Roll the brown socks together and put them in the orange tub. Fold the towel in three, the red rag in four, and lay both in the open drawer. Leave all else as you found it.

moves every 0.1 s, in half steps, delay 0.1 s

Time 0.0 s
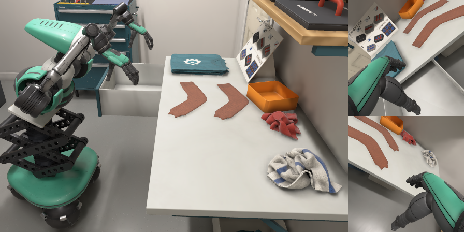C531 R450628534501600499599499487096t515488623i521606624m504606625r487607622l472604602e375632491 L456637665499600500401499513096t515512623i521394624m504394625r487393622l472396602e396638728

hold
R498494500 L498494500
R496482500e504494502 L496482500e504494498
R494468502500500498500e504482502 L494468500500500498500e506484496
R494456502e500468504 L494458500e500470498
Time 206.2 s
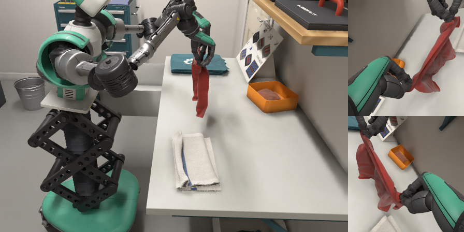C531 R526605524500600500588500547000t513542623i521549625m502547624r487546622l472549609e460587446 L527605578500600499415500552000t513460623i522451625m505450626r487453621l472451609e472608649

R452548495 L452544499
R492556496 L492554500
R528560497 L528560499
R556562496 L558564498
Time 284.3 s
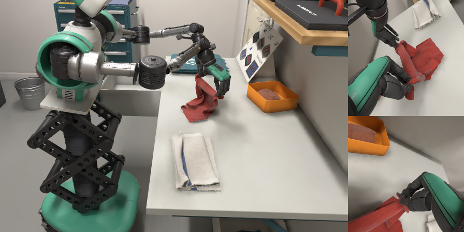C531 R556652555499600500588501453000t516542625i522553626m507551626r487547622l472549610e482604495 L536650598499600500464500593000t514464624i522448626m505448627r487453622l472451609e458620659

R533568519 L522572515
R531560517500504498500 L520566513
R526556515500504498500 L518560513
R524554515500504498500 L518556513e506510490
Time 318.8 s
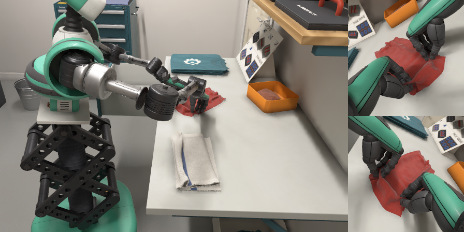C531 R527677559488599508540497591000t515541624i521553626m504553624r487548622l473549610e492613457 L509677576507599487406503467002t516464625i521447626m504446625r488452622l472451609e424639637

Lt502473489i498515494m500508497
Lt505458477i497523488m501513494
Lt506455473i498526486m501514493
hold
Rt506541475i497471485m500489495
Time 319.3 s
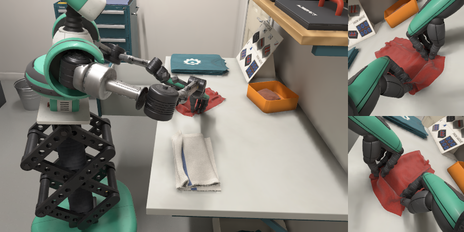C531 R527677559488599508540497591000t515541624i521553627m505553624r487548622l473549610e492613457 L509677576507599487406502466000t516462625i521448626m504448625r488452622l472451609e424639637

hold
Lt506455473i497528486m503513494
R502502499t506541475 L499504504
R504486501 L501486504
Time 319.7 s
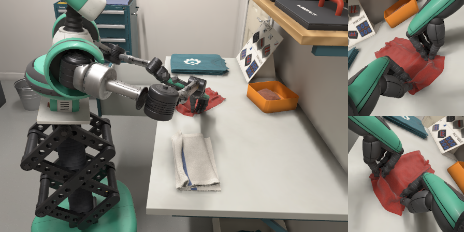C531 R527677559488599508540497591000t516542624i522554627m503552624r487548622l473549610e492613457 L509677576507599487406503467000t516462625i521447626m502448625r488452622l472451609e424639637

R506466502i496470485m502490495e504478501 L503466505m502514493e511482507
R509448506t506540475 L506446508t505454473
R510440509 L510438511
R513436512 L513434512i496528485
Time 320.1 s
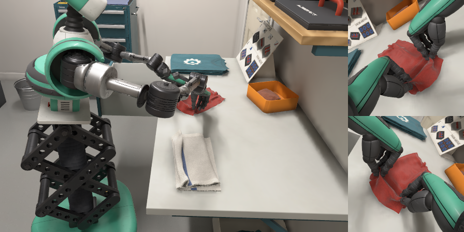C531 R528671560488599508541498591000t516543624i522553626m504552624r487547621l473549610e492609457 L509671577507599487406502466000t516462625i522448626m502449625r488453622l472451609e426636638

R517434515 L517432515
R520432518 L518428517
R516436517 L518434517t505454473
R511456511 L512458509
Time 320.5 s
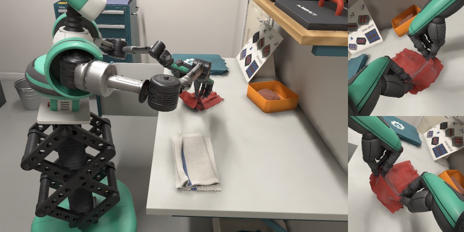C531 R531657563488599508541498591000t516543624i522553626m505552624r487547621l473549610e494605460 L513657580507599487406502466000t516462625i522448626m501449625r488453622l472451609e429632639

L503484503
hold
R501500498500500500500
hold
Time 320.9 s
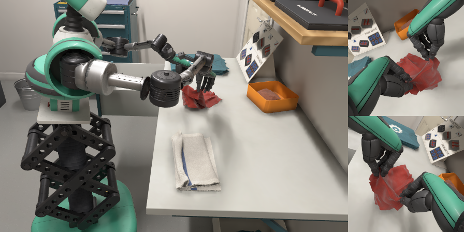C531 R533652564488599508541498591000t516543624i522553626m505552624r487547621l473549610e494603461 L514652581507599487406502467000t516462625i522448626m501449625r488453622l472451609e431630639

hold
hold
hold
hold
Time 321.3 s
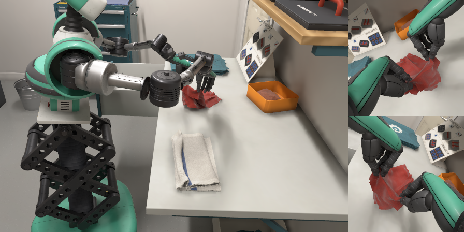C531 R533652564488599508541498591000t516543624i522553626m505552624r487547621l473549610e494603461 L514652581507599487406502467000t517462625i522448626m501449625r488453622l472451609e431630639

hold
hold
hold
hold
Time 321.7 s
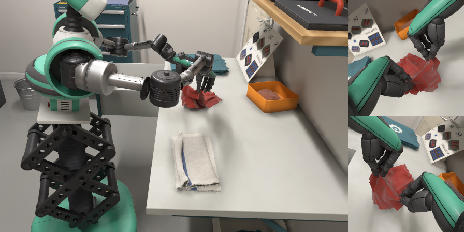C531 R533652564488599508541498591000t516543624i522553626m505552624r487547621l473549610e494603461 L514652581507599487406502467000t517462625i522448626m501449625r488453622l472451609e431630639

hold
hold
hold
hold
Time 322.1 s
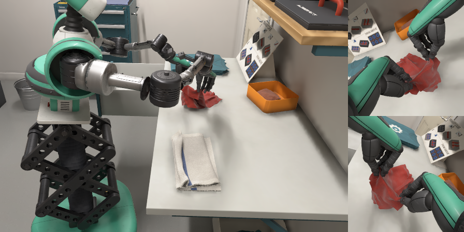C531 R533652564488599508541498591000t516543624i522553626m505552624r487547621l473549610e494603461 L514652581507599487406502467000t517462625i522448626m501449625r488453622l472451609e431630639

hold
hold
hold
hold
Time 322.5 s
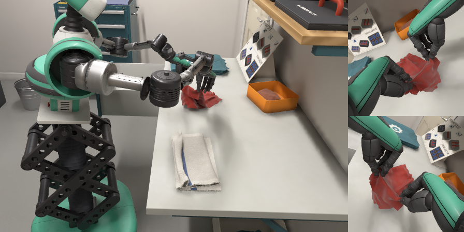C531 R533652564488599508541498591000t516543624i522553626m505552624r487547621l473549610e494603461 L514652581507599487406502467000t517462625i522448626m501449625r488453622l472451609e431630639

R500498500
hold
hold
hold
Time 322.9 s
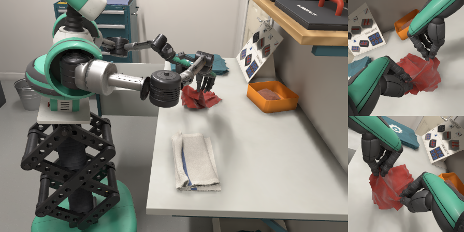C531 R533652564488599508541498591000t516543624i522553626m505552624r487547621l473549610e494603461 L514652581507599487406502467000t517462625i522448626m501449625r488453622l472451609e431630639

R487506511502500501500e501496502 L490516514500502500500
R473512522503502503500 L481534526500506500500
R466516528503504503500 L475544533500508500500
R464516528503504503500 L473542530498508499500e451494528
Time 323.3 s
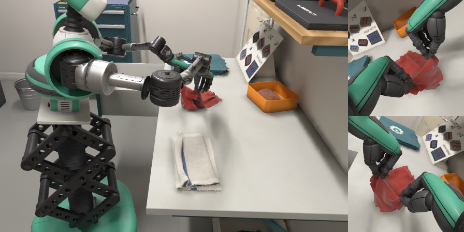C531 R531653566487599509541497591000t516543624i522553626m505552624r487547621l473549610e494603462 L512656583506599487405502468000t517462625i522448626m501449625r488453622l472451609e427631641

R462518525504502501500 L474544526500508500500e452492526
R461520523504502501500 L475546522499508502500
R466522520504504501500 L479544517500510500500
R469522515504504501500 L484544514500508500500
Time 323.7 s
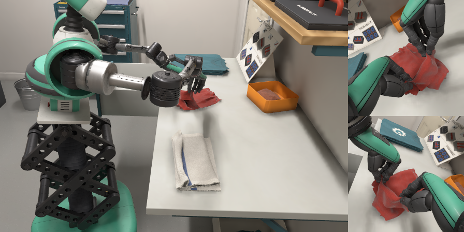C531 R522657572486598512543495590000t516543624i522553626m505552624r487547621l473549610e495604463 L507666589505599486403502474000t517462625i522448626m501449625r488453622l472451609e417630646

R477520510504504501500 L489542511500506500500
R482516506 L492536506500506500500
R491510504501502502500 L497522503
hold
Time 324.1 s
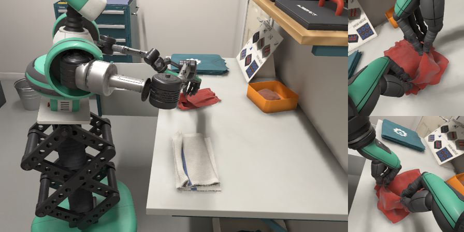C531 R518661574486598514545494589000t516543624i522553626m505552624r487547621l473549610e494606463 L505673591505599486402502479000t517462625i522448626m501449625r488453622l472451609e412630648

R500500500
hold
R497500497 L498500499
R487506488499506498500 L497500497500504500500
R475512477497512497500 L493498496500506500500
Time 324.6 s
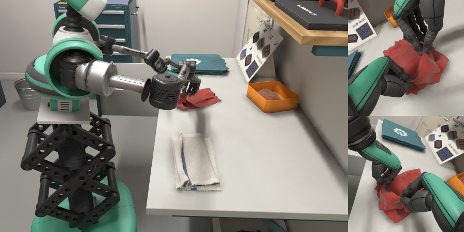C531 R517662575485598515546494589000t516543624i522553626m505552624r487547621l473549610e494607463 L504674591505599486402502479000t517462625i522448626m501449625r488453622l472451609e412630648

R468516473494514498500 L491498495500506500500
R468516471494514498500 L489498495500508500500
R471518476494512498500e495498480 L491498495500508500500
R478520480496512499500 L493498496500506500500
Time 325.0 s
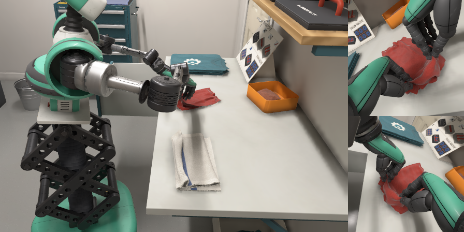C531 R512665569488598513553496585000t516543624i522553626m505552624r487547621l473549610e493607459 L503674591505599486401502484000t517462625i522448626m501449625r488453622l472451609e410629649

R492524490496510499500 L496500499500504500500
R503526497496508499500 L498500499500504500500
R512528503496506499500 L500500500500506500500
R513526506498506499500 L500500500
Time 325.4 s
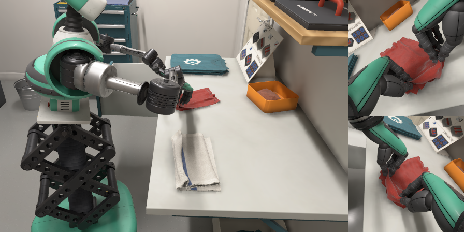C531 R509670567490599511559497581000t516543624i522553626m505552624r487547621l473549610e493608457 L502674590504599486401502488000t517462625i522448626m501449625r488453622l472451609e409629649

R507516504498504499500 Lm504513493
hold
hold
hold
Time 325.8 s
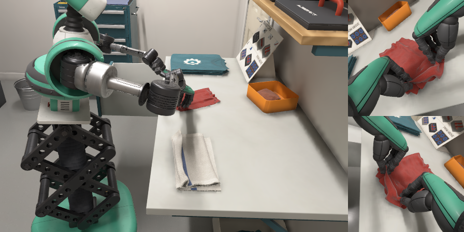C531 R511673568490599510561498579000t516543624i522553626m505552624r487547621l473549610e493610459 L502674590504599486401502490000t517462625i522447626m501450625r488453622l472451609e409629649

Rt504535479i496475488m500493496r500502501l499502500 Lt504459477i497525488m503510494r499498500l499498501
R500498500t501513493i498494496m499505499r500509501l497512501 Lt501482491i499506496m502498498r499490501l498489502
Rt499485500i499516500m499517500r498525501l498525501 L500498500t498512500i500484500m501482501r499478501l499478501
Rt499474501i499520500m500522501r499526500l500526500 Lt498523500i500478500m502476501r500477500l500476500
Rt500469502i499522498m500521501r501519500 Lt498527500i499479499m502478500l501484499
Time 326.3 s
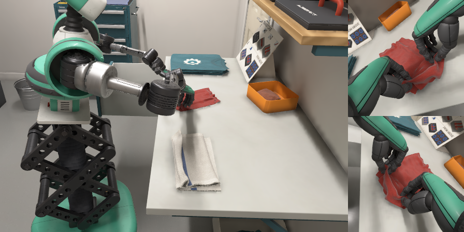C531 R511673568490599510561498579006t515540622i521560626m504562624r486562623l470566611e493610459 L502674590504599486401502490007t516463624i522441626m502440625r486439623l470436611e409629649

Rt500481501i500513499m500511501r502509499 Lt499516500i499487499r501490499l501492499
Rt500494500i500505499l501503499 Lt500504499m501496499r501494499l502495499
Lt500499500i500499500
Ri500499500m500499500
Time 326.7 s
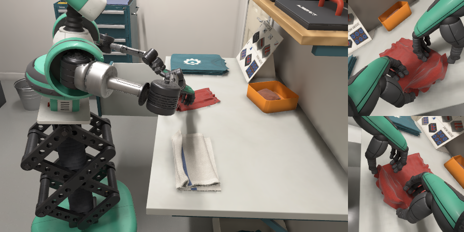C531 R511673568490599510561498579046t515516624i521577625m504577625r488576622l472578609e493610459 L502674590504599486401502490045t515484624i521423625m504423625r488425622l472423610e409629649

Rt500501500
hold
R500498500 L500498500
R500496500 L500496500
R500494500
R500492500 L500492500
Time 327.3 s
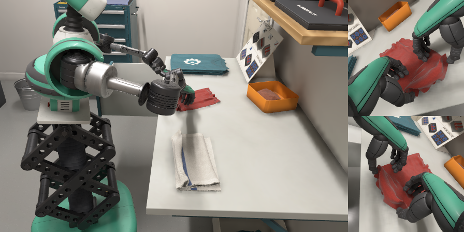C531 R511673568490599510561498579044t515517624i521576625m504576625r488576622l472579609e493610459 L502673590504599486401502490044t515483624i521424625m504423625r488423621l473421609e409628649

R501486498 L498484501
R501472496 L497470503
R502452494 L497454503
R504438493e501466488 L496440507
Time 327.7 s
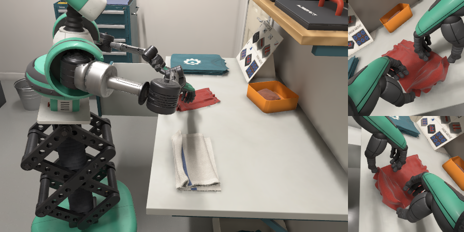C531 R511669567490599510562498579044t515517624i521576625m504576625r488576622l472579609e493608459 L502669590504599486401502490044t515483624i521424625m504423625r488423621l473421609e409627650

R505434489e500464485 L495434511
R508434486e498466483 L492432514
R510432480e495468478 L489430520
R509444482 L489444518
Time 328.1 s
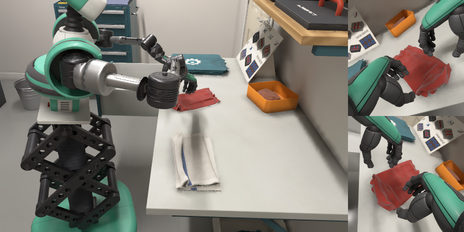C531 R513655565490599510562498579044t515517624i521576625m504576625r488576622l472579609e493602456 L500656593504599486401502490044t515483624i521424625m504423625r488423621l473421609e409622652

R505470489 L495470511
R501492498
L500500500
hold
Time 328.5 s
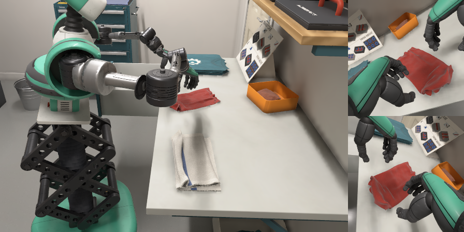C531 R514649563490599510562498579044t515517624i521576625m504576625r488576622l472579609e492598453 L499650595504599486401502490044t515483624i521424625m504423625r488423621l473421609e408619653

hold
R493528511508510502500t500503500i500497500m500497500r500497500l500497500 L503528490493498496500t500497500i500503500m500502500r500502500l500502500
R488556524515522506500t500505500i500498500m500499500 L505556481486494492500t501495500i500502500m500501500r500503500l500503500
R482572528518528509500t501516497i500492499m500496499 L506572479484492490500t501484498i500508499m500503500
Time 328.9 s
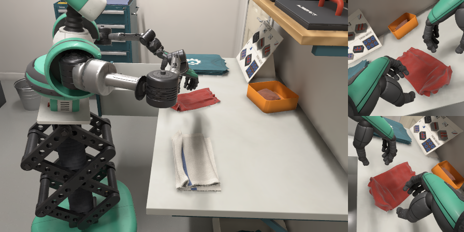C531 R513653564490598514565496576042t515518624i521575625m504575625r488575622l472577609e492600453 L500654593505598483401503489042t515482624i521425625m504424625r488424621l473422609e408620653

R485566527519526507500t500503500i500498500m500499500 L507568481484492490500t500498500i500501500m500500501e483520495
R491562518511518505500t500511498i500493499m500495499 L506564487489494493500t501489498i500507499m500504500
R497558512506508502500t499493502i500503501m500500501 L503556495t499507501i500497500m500501500
R503550505 L502550499
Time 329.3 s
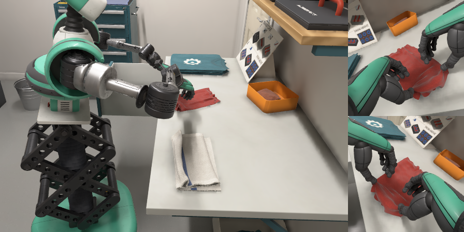C531 R511666569488596525576492564027t516528623i521569625m504572625r488574622l472576609e492610456 L501667590512596474402508483028t516472623i521431625m504427625r488426621l473424609e404625652

R501546502e498518508 L504546501t499508501i500496501
R504538501t500496500m500501500 L504538501
R504530501 L504532501
R502518501 L502518501
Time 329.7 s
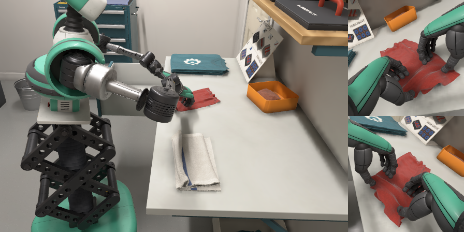C531 R511675570488596526576492564037t515521625i521573626m504573626r488574622l472576609e491615457 L502676590512596474402508483037t515479624i521427626m504427625r488426621l473424609e404628651

L499510502500500500500
hold
Rr499501500 Lt499502501
hold
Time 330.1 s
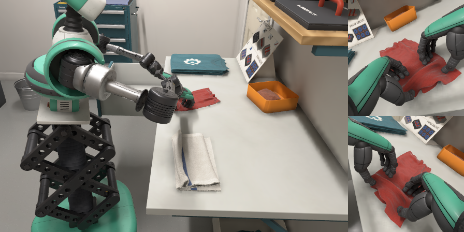C531 R511677570489596526576491564038t515520624i521573626m504573625r488573621l472576609e491616458 L502677590512596474402508483037t516479624i521427626m504427625r488426621l473424609e404629650

hold
R502504501t500497500i500502500m500503500r500503501l500502500 Lt498505501i500497500m500497501r500497500l500497500
R504504501497500503500t500491500i500508500m500509500r500510501l500508500 L501510502499500502500t498512500i500492500m500492500r500492500l500493500
Rt500483500i500513500m500517500r500518500l500513500 L503510503t498520500i500487500m500487500r500486500l500487500
R504504501t500476499i500517500m500518500r499524499l500515499 Lt498529499i500483500m500484500r500483500l500485498
R504504499t500477499i500517500m500517500r499528497l500514496 L501510502501500502500t497535496i500482500m500482500r500484500l500485496
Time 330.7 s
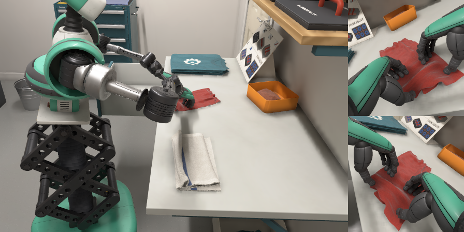C531 R511676570488596525576492564047t515516624i521578626m504578625r488577622l472581609e491615458 L503677590512596474402507483044t516481624i521422626m504422625r488421621l473419610e404629650

R504504499499500504500t499477497i500515499m500513499r500525496l500512495 Lt497534493i500488500m500484500r500487500l500489495
Rt499483497m500509500r500508500l500508497 L499512502t496524493i500491500r500490500l499492496
R504502501t499489497m500507500r500496502l499506497 L499508504500500500500t495512495
Rt500502501m500505500 L501504502t498498501l499496498
